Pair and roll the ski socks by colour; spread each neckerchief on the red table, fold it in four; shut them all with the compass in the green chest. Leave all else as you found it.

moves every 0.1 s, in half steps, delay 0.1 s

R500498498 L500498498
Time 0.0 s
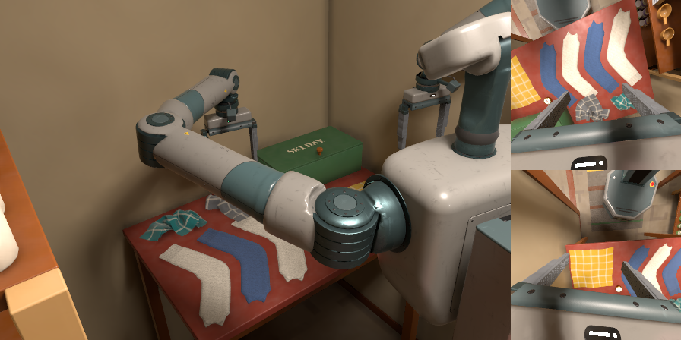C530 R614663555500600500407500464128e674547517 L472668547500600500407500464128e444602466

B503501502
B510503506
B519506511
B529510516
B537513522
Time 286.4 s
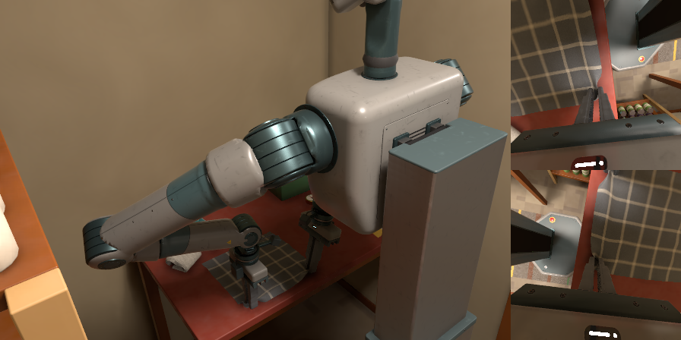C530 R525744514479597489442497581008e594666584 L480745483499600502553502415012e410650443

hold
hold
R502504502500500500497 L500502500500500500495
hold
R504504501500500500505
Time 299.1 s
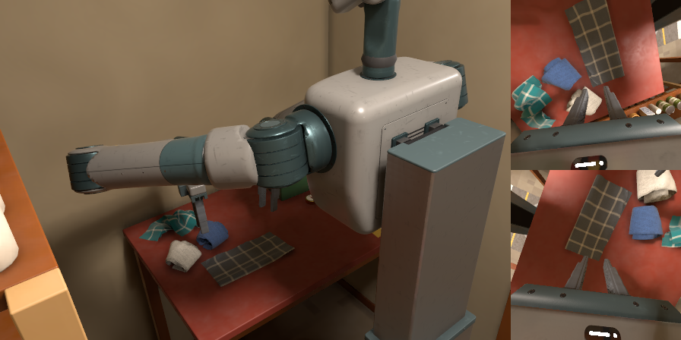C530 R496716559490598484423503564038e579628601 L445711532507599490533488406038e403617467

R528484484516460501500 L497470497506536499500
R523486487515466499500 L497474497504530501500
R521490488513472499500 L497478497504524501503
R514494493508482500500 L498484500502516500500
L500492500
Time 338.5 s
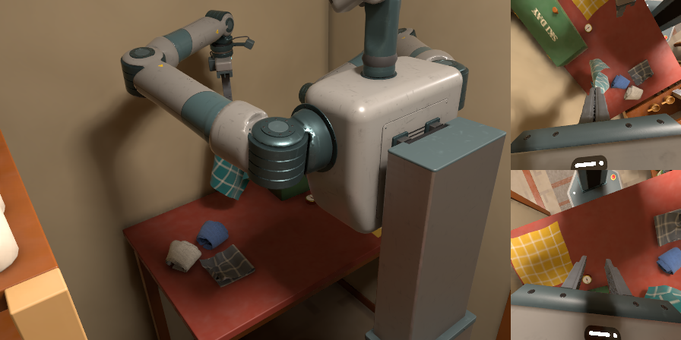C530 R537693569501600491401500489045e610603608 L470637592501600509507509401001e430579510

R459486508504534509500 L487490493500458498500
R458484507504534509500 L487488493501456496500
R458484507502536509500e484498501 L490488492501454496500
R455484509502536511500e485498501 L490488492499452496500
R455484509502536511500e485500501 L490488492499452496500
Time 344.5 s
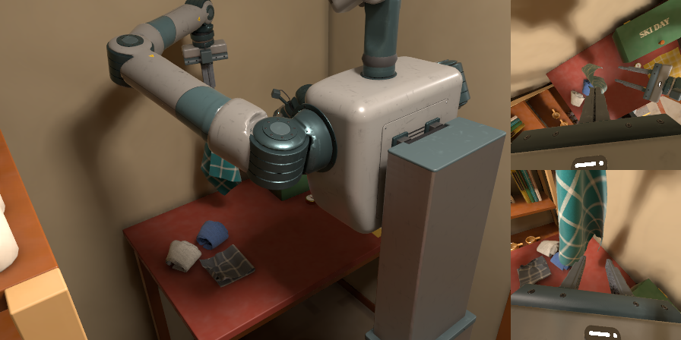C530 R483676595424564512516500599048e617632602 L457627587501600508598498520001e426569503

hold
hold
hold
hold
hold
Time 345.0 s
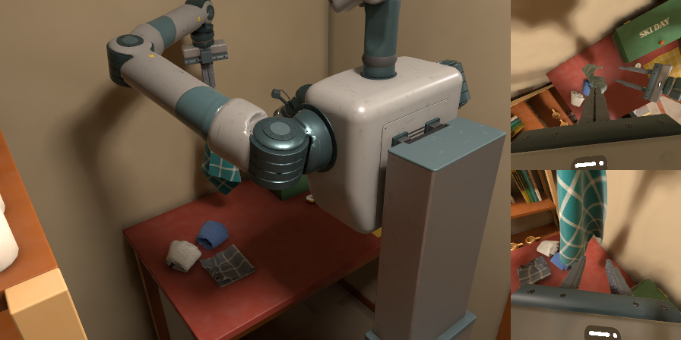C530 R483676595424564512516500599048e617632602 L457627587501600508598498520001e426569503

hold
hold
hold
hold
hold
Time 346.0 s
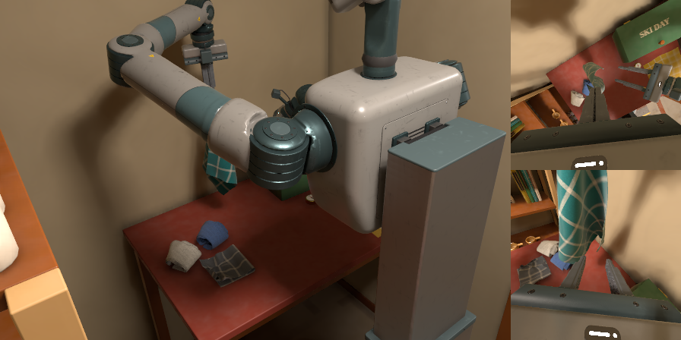C530 R483676595424564512516500599048e617632602 L457627587501600508598498520001e426569503

hold
hold
hold
hold
hold
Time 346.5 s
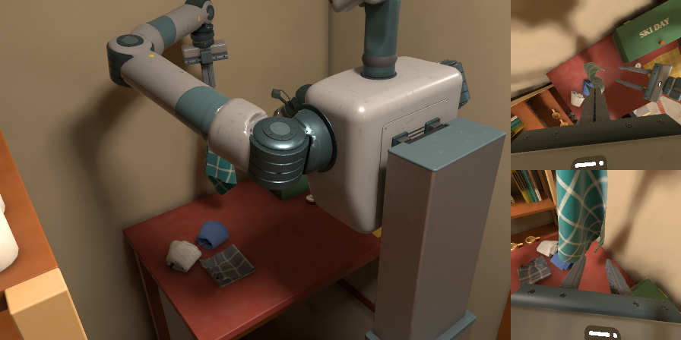C530 R483676595424564512516500599048e617632602 L457627587501600508598498520001e426569503

hold
hold
hold
hold
hold
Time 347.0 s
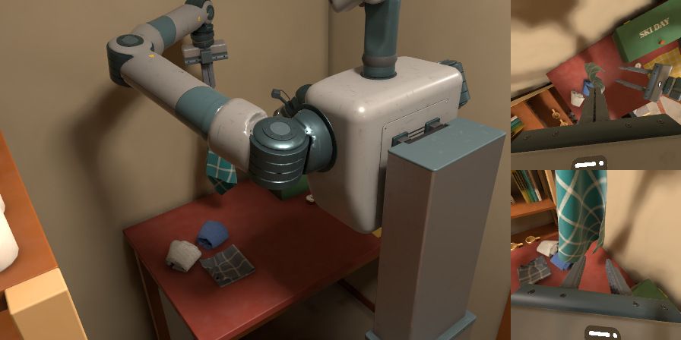C530 R483676595424564512516500599048e617632602 L457627587501600508598498520001e426569503

hold
R488506499502502500500e485504501
R477512501503504503500e476514499
R466522505505506503500
R460526506505506503497
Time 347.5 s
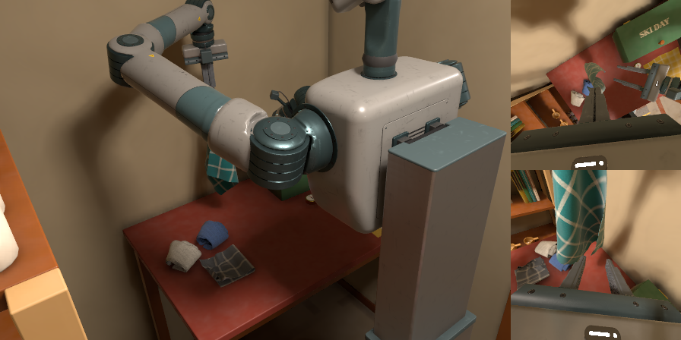C530 R481677596424564513517500599048e616633602 L458627587501600508598498520001e426569503

R458526507505506503500
R458526507503506505500
R458524507
R458522507500504502500
R458522507498504502500
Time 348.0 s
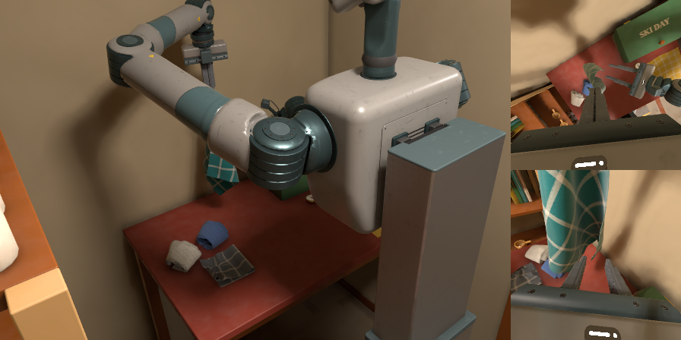C530 R472683598423561518521498598045e608639600 L457627587501600508598498520001e426569503

R460520506496504501497
R464518505
R471512504
R481508502
hold
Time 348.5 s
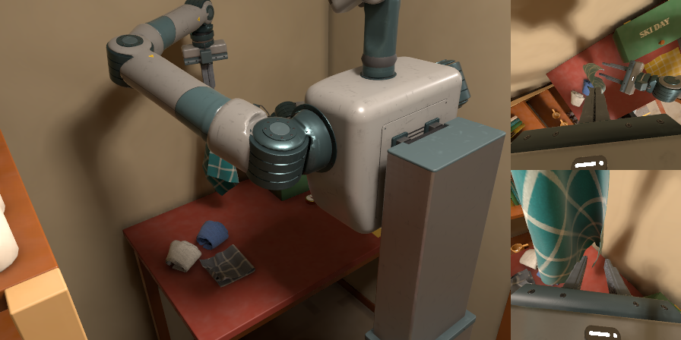C530 R464687600423561518522500597042e601643599 L457627587501600508598498520001e426569503

hold
hold
hold
hold
hold
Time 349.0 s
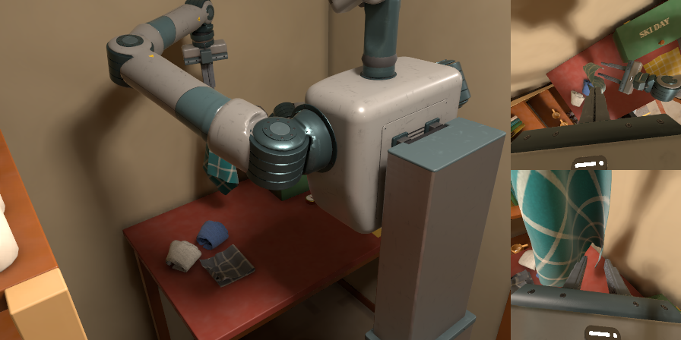C530 R463688600423561518522500597042e600643598 L457627587501600508598498520001e426569503

hold
hold
hold
hold
hold
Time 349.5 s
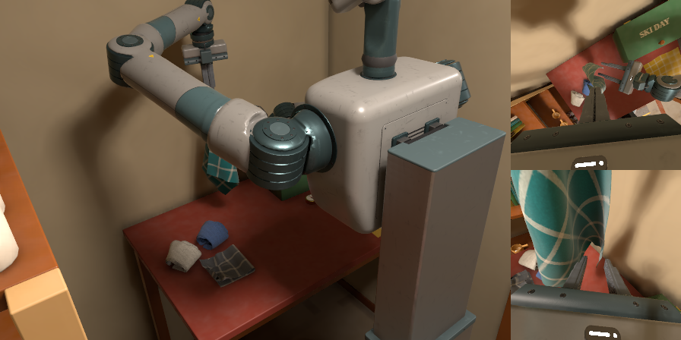C530 R463688600423561518522500597042e600643598 L457627587501600508598498520001e426569503

hold
hold
hold
hold
hold
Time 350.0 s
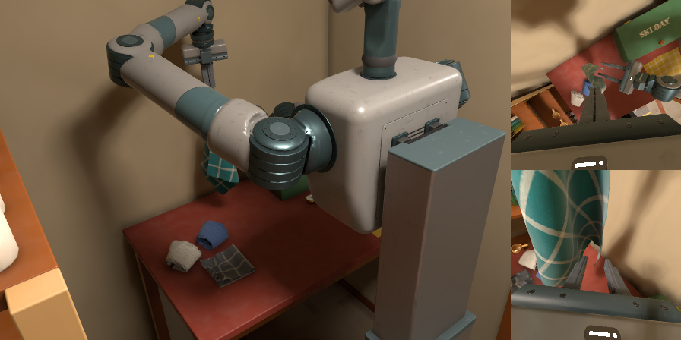C530 R463688600423561518522500597042e600643598 L457627587501600508598498520001e426569503

hold
hold
hold
hold
hold
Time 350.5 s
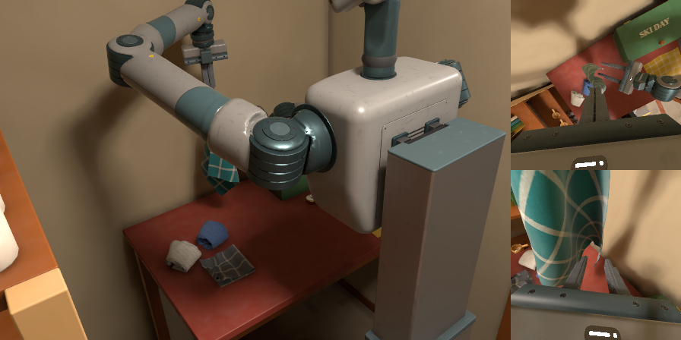C530 R463688600423561518522500597042e600643598 L457627587501600508598498520001e426569503

hold
hold
hold
hold
hold
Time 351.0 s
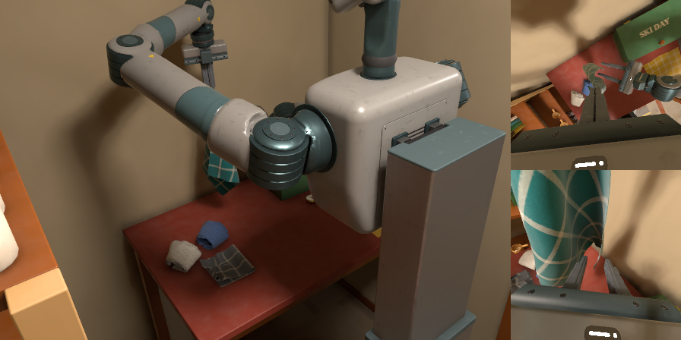C530 R463688600423561518522500597042e600643598 L457627587501600508598498520001e426569503

hold
hold
hold
hold
hold
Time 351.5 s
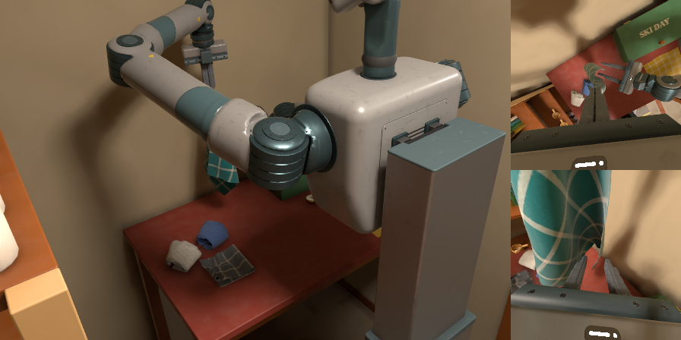C530 R463688600423561518522500597042e600643598 L457627587501600508598498520001e426569503

hold
hold
hold
hold
R498500500500500500489
R496502501500500500478
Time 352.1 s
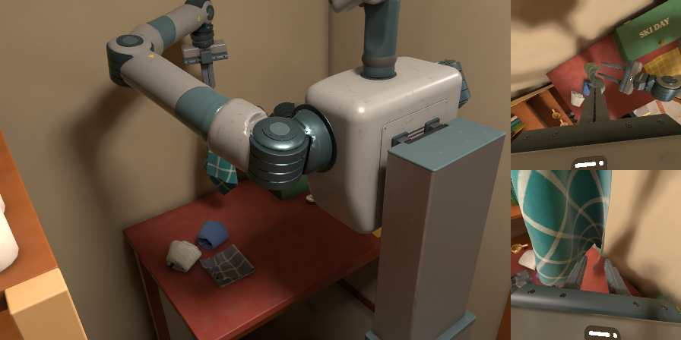C530 R463688600423561518522500597042e600643598 L457627587501600508598498520001e426569503

R493504503
R493504503e489494502
hold
hold
hold
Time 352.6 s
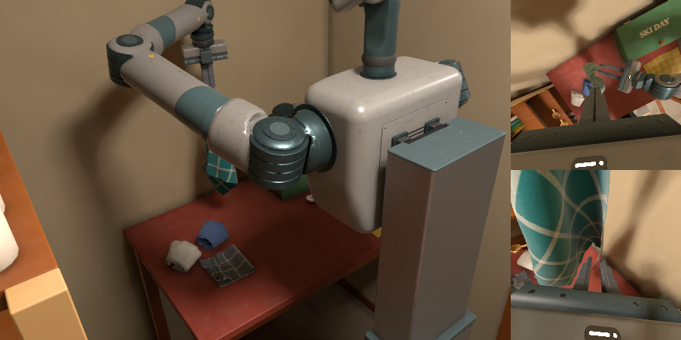C530 R462689601423561518522500597020e598643599 L457627587501600508598498520001e426569503

R501498496500500500493
hold
hold
hold
R500498498500500500495
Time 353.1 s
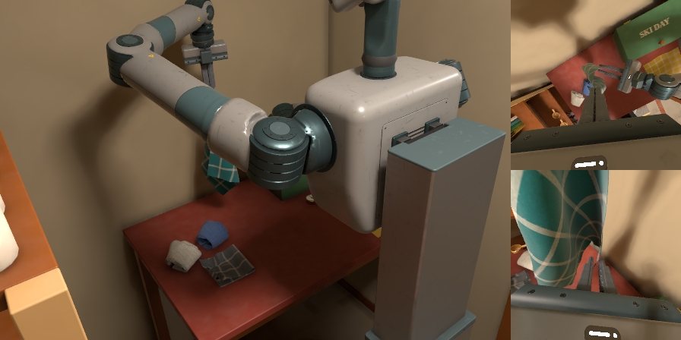C530 R462689600423561518522500597013e598643599 L457627587501600508598498520001e426569503

hold
hold
hold
R500498498500500500495
hold
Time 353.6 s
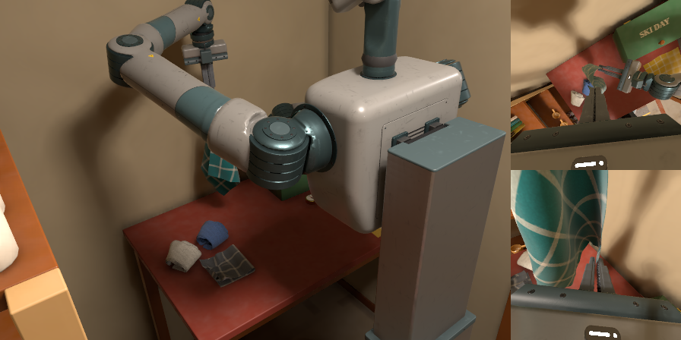C530 R462689601423561518522500597002e598643599 L457627587501600508598498520001e426569503

hold
R501498496
hold
hold
hold
hold
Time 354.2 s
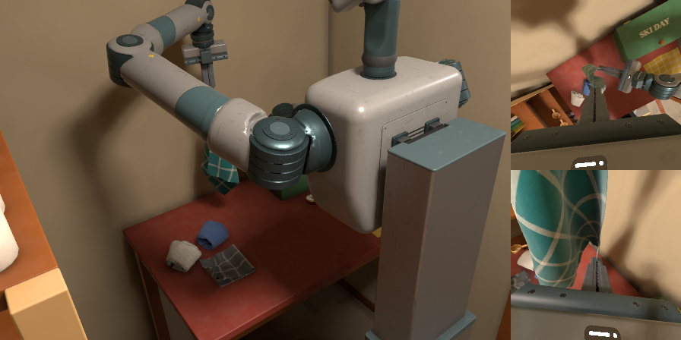C530 R462689600423561517522500597002e598643599 L457627587501600508598498520001e426569503

hold
hold
hold
hold
hold
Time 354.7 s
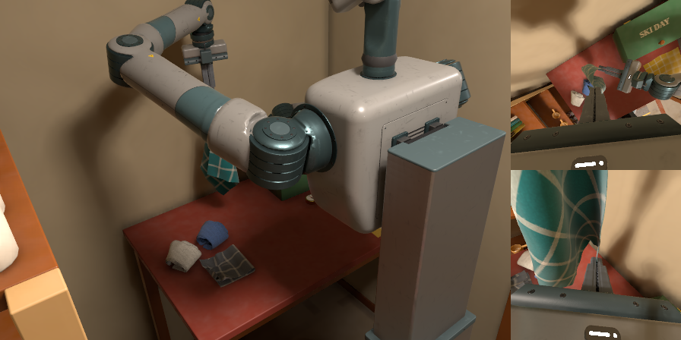C530 R462689600423561517522500597002e598643599 L457627587501600508598498520001e426569503

hold
R513494499501498496500 L502498492500510500500
R526490502500494492500 L505500487500520500500
R538486506501488488500 L508500481500530502500
R545484508499486485500 L509502477500536502500
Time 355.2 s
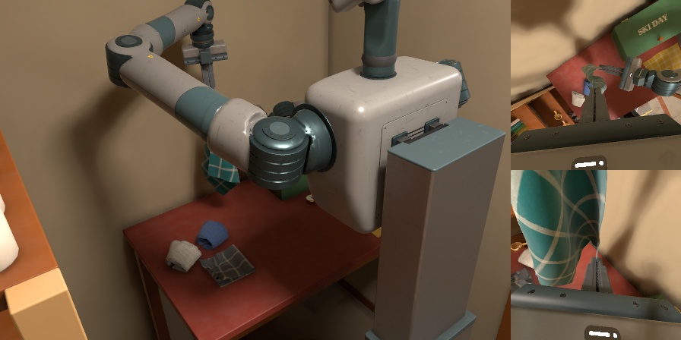C530 R464688601424563516521500598002e599641599 L458627586501600507599498514001e426569502

R547482508499484485500 L509500475502540502500
R552482507499484484500 L509502475502542502500
R552480505499482484500e524432522 L510502473502542502500
R554480504500480482500 L512504472499542504500
R555478502500480480500 L512504472499542504500
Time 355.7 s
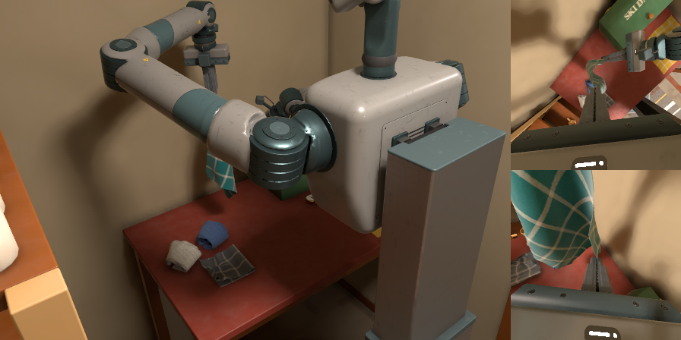C530 R474685603430571508510498600002e605630604 L460628582501600508599500485001e423570500

R557478500502480480500 L513506470497544503500
R560476495505482477500 L513510468498544502500
R565476494506480475500 L513514466496544501500
R566476488506480473500 L516518465496544499500
R567476486506480473500 L516520465496544499500
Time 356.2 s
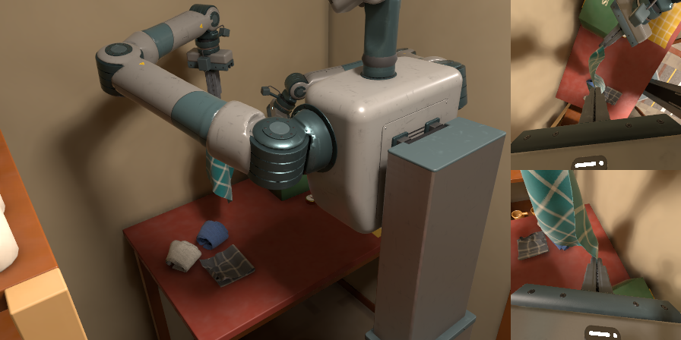C530 R486681603441581501495495600002e610617606 L462630576501600506590501456001e421572498

R565476483506480473500 L516520465496544499500
R563476483504480472500 L516522465496544501500e493516496
R561476483502478472500 L516526463494546501500e493518496
R559476482502478472500 L517530461494546499500e493518496
R560476480500478473500 L515536460496546499500
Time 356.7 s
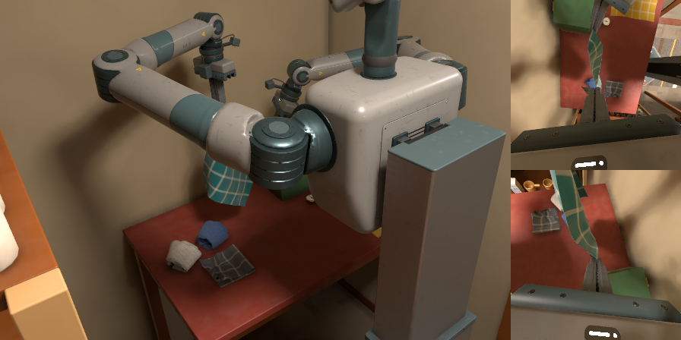C530 R500676600458590497480494598002e613608607 L466635569502600502571500430001e419575496

R558478478500478473500 L515538460497544497500
R556478477497478475500 L515544458497544497500
R552478477497478475500 L515546458497544497500
R548482476497480477500e483468502 L515550460497544497500
R542484476499480477500e481472502 L514550464497544497500
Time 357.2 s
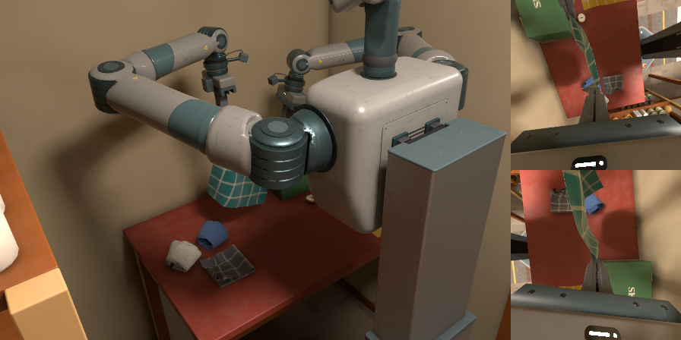C530 R511672597475596491464499593002e613601608 L469644562504600498545497411001e416581494

R536488475498480479500 L513552466497542497500
R532490474500482482500 L511554468497542497500
R530494476499482484500 L511560470497542497500
R526494475499482485500 L510562472497542497500
R524494476499484485500 L510564473497540495500
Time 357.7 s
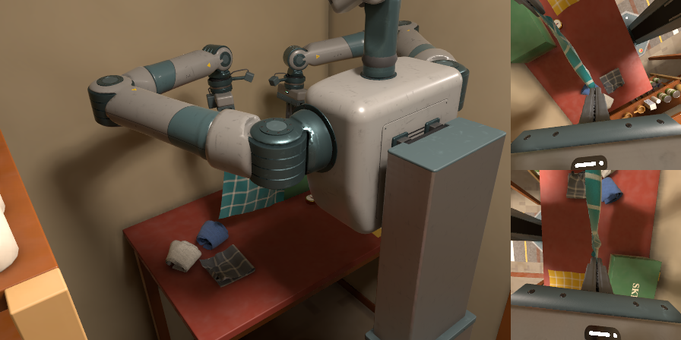C530 R518670592490599488453505588002e610597608 L471656555505600494516494402001e414588493

R521494478499486487500 L509560475499538496500
R519494480500488490500 L509554479499534496500
R516496483500488492500 L508542481498528498500
R511496488499492494500 L505526487
L504512493
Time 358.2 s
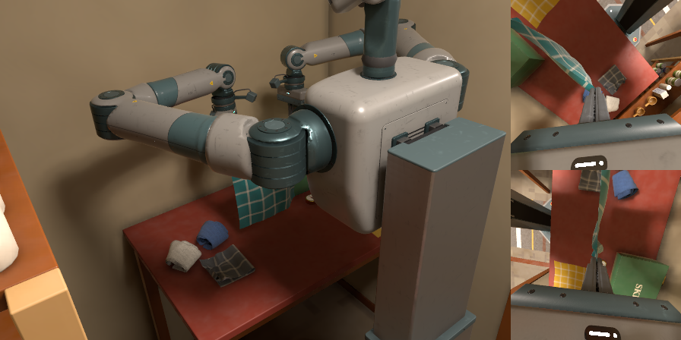C530 R522669588498599487445510583002e608595608 L473667551506599492491492401001e413597493

L501504496500504500500
hold
hold
hold
hold
